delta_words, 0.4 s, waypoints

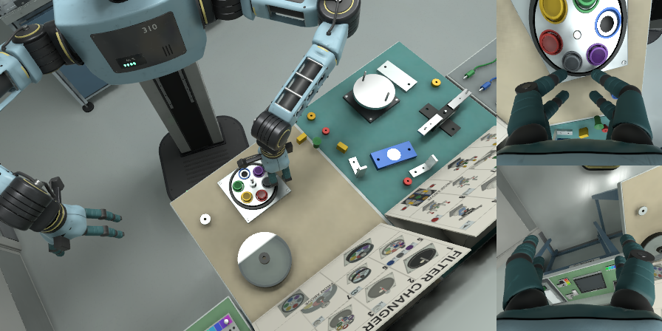R -423 761 190, 0 100 0, 96 0 28, 112, tips 19 -66 131, 19 66 131, -19 66 131, -19 -66 131. L -21 934 398, 0 100 0, -33 0 95, 32, tips 19 24 131, 19 -24 131, -19 -24 131, -19 24 131. Base. Camera 995, -9 91 40, 100 10 0

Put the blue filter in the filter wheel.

R right 1 tipaway 0 L right 7 up 2 away 47 ccw 36 open 1t500500500i500500500m500500500r500500500 B500500500
